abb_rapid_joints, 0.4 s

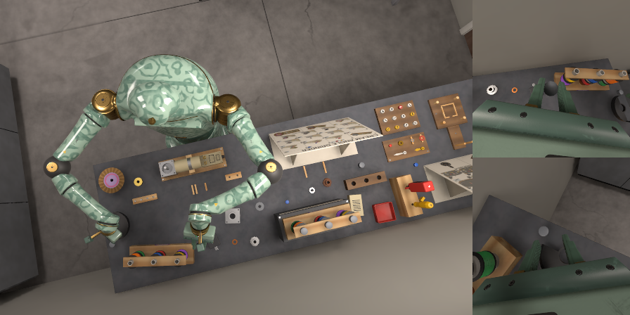R joints 104 38 -103 88 88 -93 -59, 648 -285 76, 43 -31 -85, -60 -80 -1, 43. L joints 121 38 -94 99 96 -86 -95, 637 153 270, 67 -7 -74, -11 -99 0, 26. Torso joints 260. Base. Camera 418 282 1405, -12 0 -99, -4 100 1
T_ROB_R: MoveAbsJ [104.5,38.4,-103.4,87.9,88.5,-93.3,-59.3], vmax, fine, tool0;
T_ROB_R: g_MoveTo 43.2;
T_ROB_L: MoveAbsJ [121.0,37.5,-93.7,99.4,96.1,-86.0,-95.3], vmax, fine, tool0;
T_ROB_L: g_MoveTo 25.7;
Set_torso [260.0];
Set_base [0.0,0.0,0.0];

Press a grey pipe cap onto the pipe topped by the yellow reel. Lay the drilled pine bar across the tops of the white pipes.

T_ROB_R: MoveAbsJ [102.5,32.3,-101.2,75.0,87.8,-89.9,-67.1], vmax, fine, tool0;
T_ROB_L: MoveAbsJ [112.3,28.0,-91.8,88.1,91.5,-77.3,-107.9], vmax, fine, tool0;
T_ROB_L: g_MoveTo 0.9;
Set_base [-0.1,-0.3,0.0];
